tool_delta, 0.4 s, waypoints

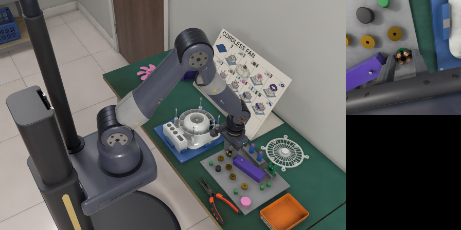R 233 1108 879, 0 100 1, -55 -1 84, 35. Base. Camera 1128, 0 72 70, 100 -1 0

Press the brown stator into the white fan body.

R500500495500500500465 B500500500
